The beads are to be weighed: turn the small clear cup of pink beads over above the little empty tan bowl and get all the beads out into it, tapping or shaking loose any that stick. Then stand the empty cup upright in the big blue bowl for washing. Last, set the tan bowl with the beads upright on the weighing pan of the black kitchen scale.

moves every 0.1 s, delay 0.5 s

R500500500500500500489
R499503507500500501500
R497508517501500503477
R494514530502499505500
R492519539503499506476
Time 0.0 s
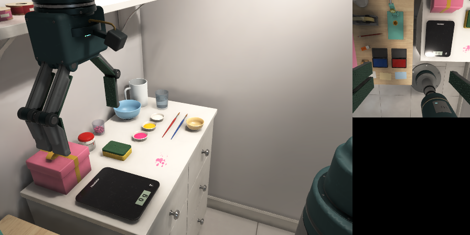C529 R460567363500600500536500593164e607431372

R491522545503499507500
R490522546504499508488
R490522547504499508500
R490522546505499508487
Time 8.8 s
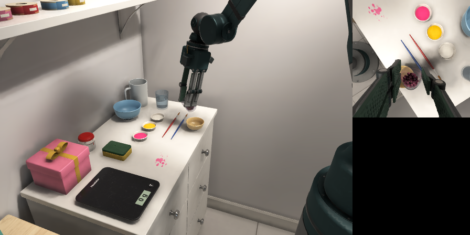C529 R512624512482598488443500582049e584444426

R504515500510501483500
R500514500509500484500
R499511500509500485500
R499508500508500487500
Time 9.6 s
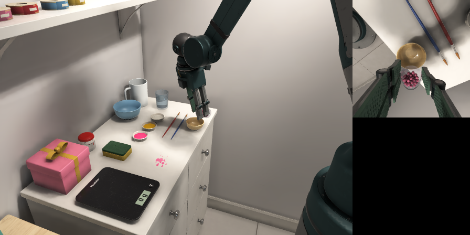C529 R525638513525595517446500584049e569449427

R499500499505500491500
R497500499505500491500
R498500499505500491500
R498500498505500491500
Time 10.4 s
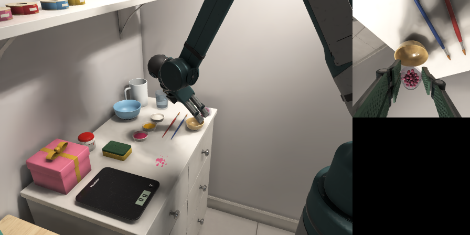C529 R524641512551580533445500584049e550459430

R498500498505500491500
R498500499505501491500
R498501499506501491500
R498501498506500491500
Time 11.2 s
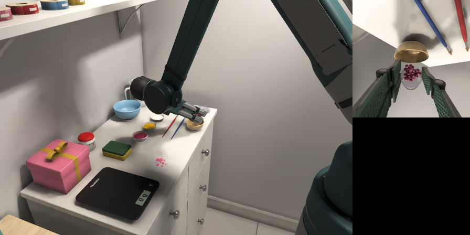C529 R522641511570556545445500584049e532472432

R498502498509500486500
R497503499507500488500
R499502500505500492500
R500501500503501496500
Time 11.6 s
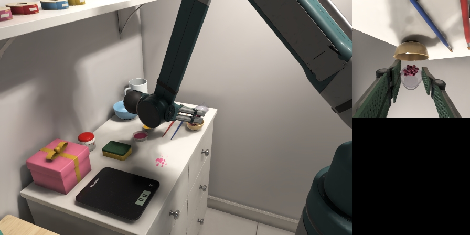C529 R521641510576540550445500584049e523482433

hold
hold
hold
hold
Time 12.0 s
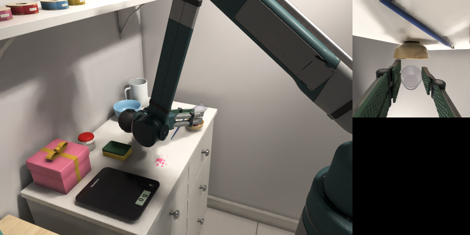C529 R520642510582518554445500583049e511496436

R498490502498500504500
R495479503495501508500
R494472502493502511500
R492469502492502512500
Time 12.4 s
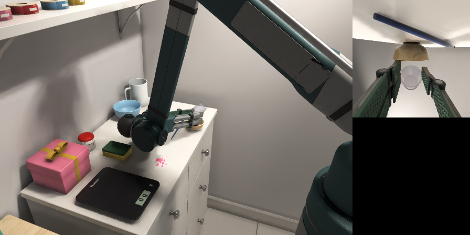C529 R520642510583514554445500584049e509499437

R492469500492503513500
R492473499492503515500
R493479497492502516500
R494486495492502516500
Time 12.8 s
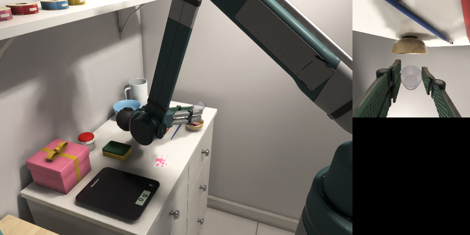C529 R519637510583521552447500585049e514492435

R494493492492502516500
R495498491492503516500
R496501490493503517500
R496501490493503518500
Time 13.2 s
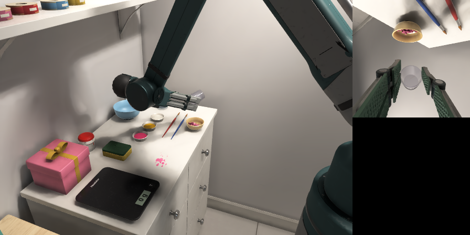C529 R515624510579544543452501588049e531471428

R495501489492503518500
R495502490492503518500
R494502491493503518500
R492501493493503518500
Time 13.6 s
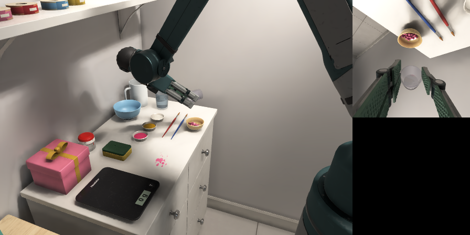C529 R512621507568566533456501590049e545459423

R489501496493503518500
R487501499493503518500
R484501502494503518500
R481501506494504518500
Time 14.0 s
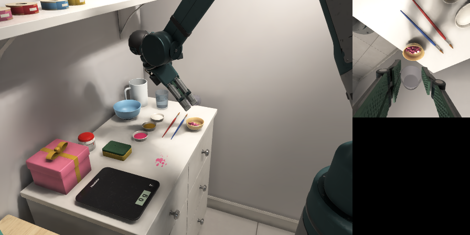C529 R510621503550584521460500592049e558450418

R478501510494504518500
R475501513495503519500
R472501516495503519500
R469500519495503519500
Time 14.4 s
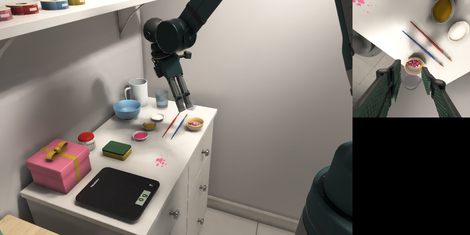C529 R506622501528596510465501594049e569445416

R465501523495503519500
R464501526496504519500
R463501527497504519500
R462500527497504520500
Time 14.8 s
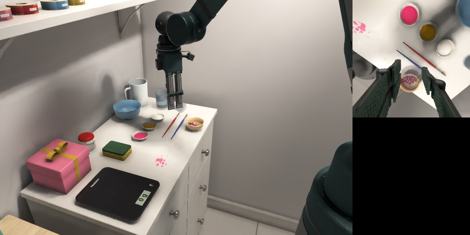C529 R496622505503600500470501595049e573445419

R461500528497504520500
R462500528497504520500
R462501528497504520500
R464501528497504519500
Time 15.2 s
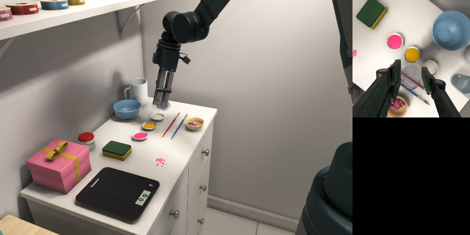C529 R483622513480598493474501597049e572449428

R470500523498503516500
R478500516499502512500
R487500509500502508500
hold
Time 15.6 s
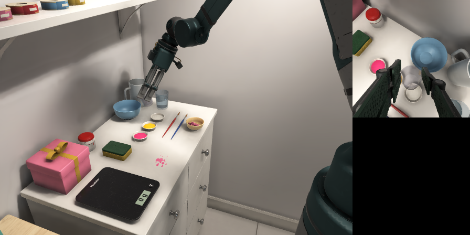C529 R464623527451586489480501598049e569455439

hold
R494507499
R487516498
R487526498
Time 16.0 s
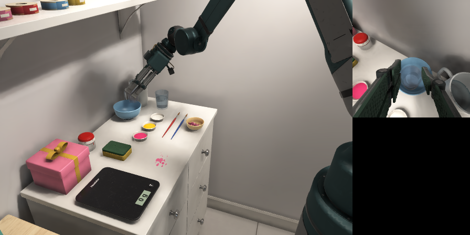C529 R451623536433573488483501599049e565463450

R491530498
R495528499
R499522499
R500515500
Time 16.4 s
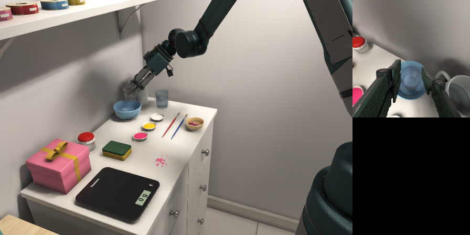C529 R449624537430571489485500599049e564465452

R500511500
R501507500
R500505500500500499511
hold
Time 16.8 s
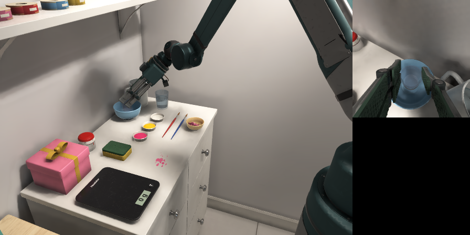C529 R444635536429570490485499599049e558472457

R500501500
hold
hold
hold
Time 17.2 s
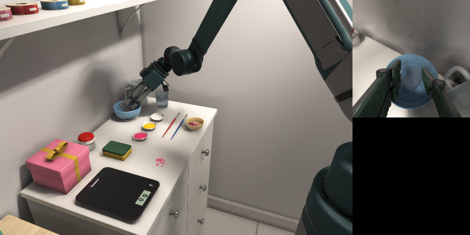C529 R445642536430571489485500599049e556475460

hold
hold
R506489501
R512477502
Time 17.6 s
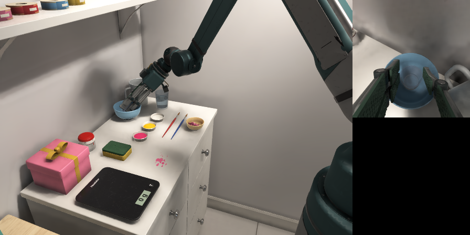C529 R445642536430571489485500599060e556476460

R519467502
R523466502500500500514
R533469499500501497500
R541478494501503494528
R545492487502504489500
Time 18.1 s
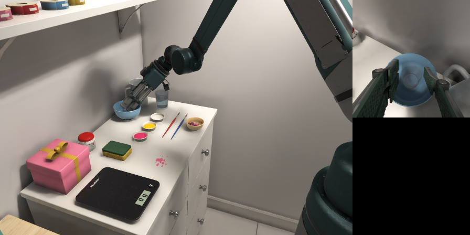C529 R446639537430571489485500599060e557474459

R547506482502505485537
R548512480501506482500
R550512479501506481514
R549513478501505481500
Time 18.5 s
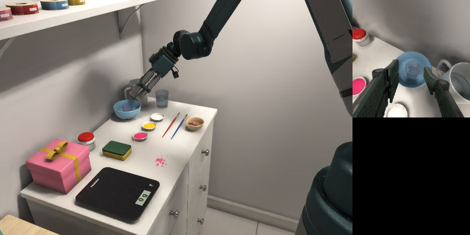C529 R459625537433574490486500599061e566464452

R549513479500505481500
R549513479499506480500
R549513479499506480500
R548512478499505481500
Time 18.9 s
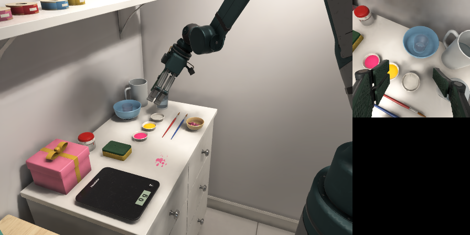C529 R477626530447585496493500600102e574454440

R546511480498505481500
R537509484498505484500
R526507489499503488500
R514503494499501493500
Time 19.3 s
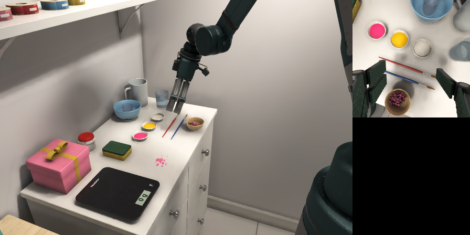C529 R502633519474596501503500600116e578449432

R504501498
R500500500499500498500
hold
R500502500500500499496
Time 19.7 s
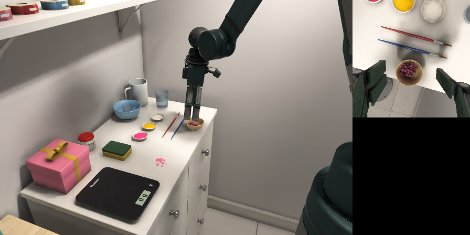C529 R520637512495600501510500599116e579447428

R500511500
R500519500500500500492
R500522500
R500520499
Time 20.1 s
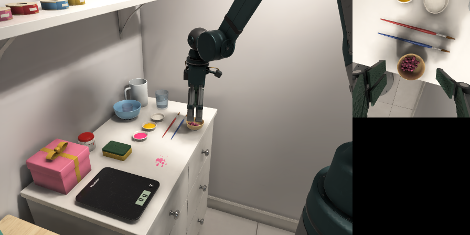C529 R522637511500600500511500599116e578447428

R500518500
R500513500
R500507500
hold
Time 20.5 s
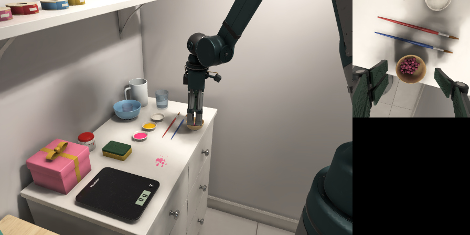C529 R522643511500600500511500599108e576449432

hold
R500500500500500500463
hold
hold
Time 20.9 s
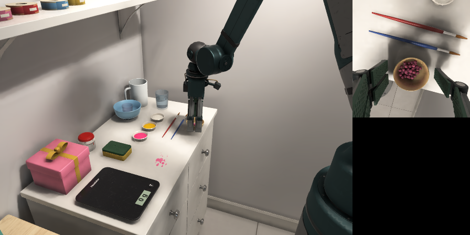C529 R522651511500600500511500599108e572453437

hold
hold
hold
hold
hold
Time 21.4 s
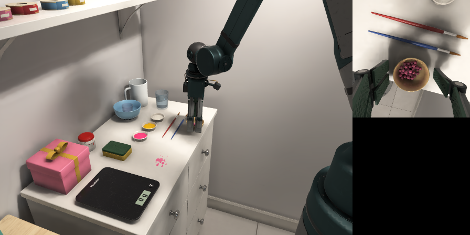C529 R522651511500600500511500599096e572453438

R497488496
R493477491
R486474479500500500500
R479478470
R474486462
R471495460
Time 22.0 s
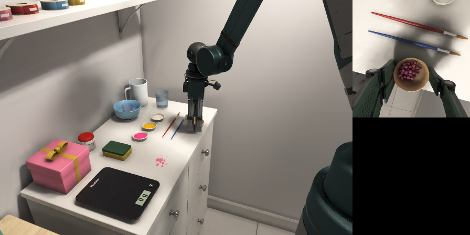C529 R522650510500600500511500599077e572453438

R470500458
R470500457
R470500458
R471500458
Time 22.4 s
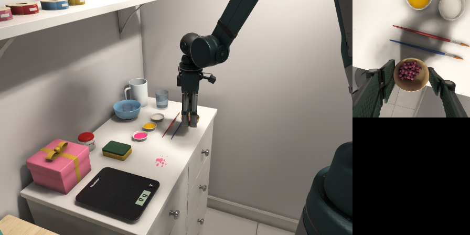C529 R514639500501600501511499599077e574447426

R470500458
R470499458
R470499458
R471500457
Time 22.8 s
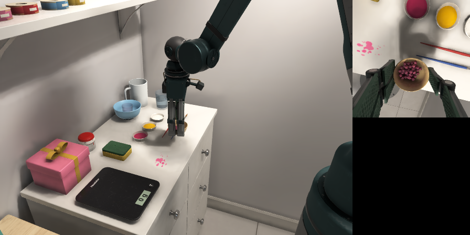C529 R501639481501600502511498599077e570445417

R471500457
R470500458
R470500459
R470500458
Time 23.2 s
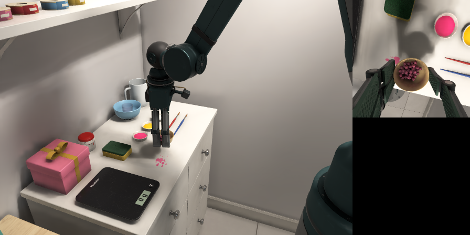C529 R488638462501600502511498599077e565445409

R470500458
R469500458
R470499459
R472499461
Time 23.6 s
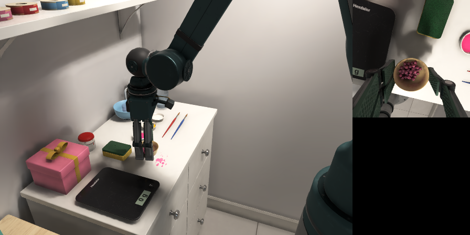C529 R476638445501600502511498599077e560445401

R478500469
R484501479
R492500490
R497500497
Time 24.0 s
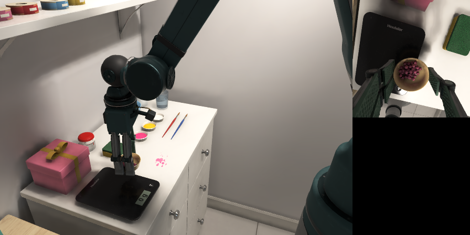C529 R461638424501600502511498599077e554446394

hold
hold
hold
hold
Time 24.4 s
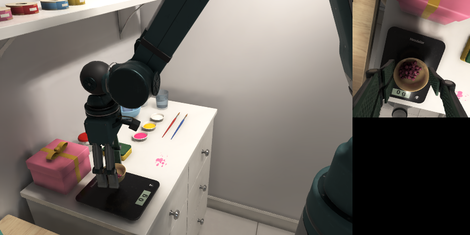C529 R453638412501600501510499599077e549447388

hold
R500508500
R500516500
R499517500
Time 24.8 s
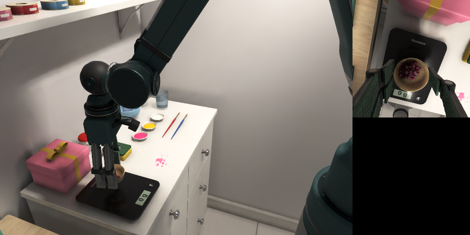C529 R453638412500600500510500599077e549447388

R500512500
R500508500
R501505500500500500523
hold
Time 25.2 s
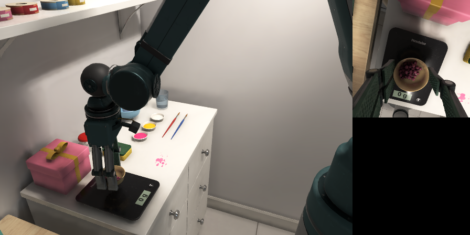C529 R452641412500600500511500599077e548448389

hold
hold
hold
hold
